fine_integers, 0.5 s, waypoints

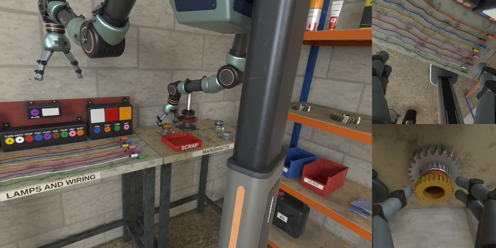R 518 -331 59, 35 -14 -92, 37 93 0, 64, tips 0 -42 145, 12 40 146, -12 40 147. L 607 187 340, 0 0 -100, 0 -100 0, 126, tips 0 75 145, 12 -74 147, -12 -74 147. Base. Camera -284 598 449, 56 -77 -30, -80 -60 6
51827,-33062,5920,5217,27055,-1037,6439,0,-4152,14532,1152,3984,14641,-1151,4010,14687,60689,18655,33959,-31412,-10,29,12610,0,7514,14544,1152,-7408,14653,-1151,-7408,14653,0,0,0

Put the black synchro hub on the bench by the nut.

46948,-34367,10620,5704,26902,-1238,9278,0,-5551,14532,1152,5485,14641,-1152,5412,14686,60694,18664,33955,-31417,-8,32,12610,0,7516,14543,1152,-7410,14652,-1151,-7410,14652,-1,4,3
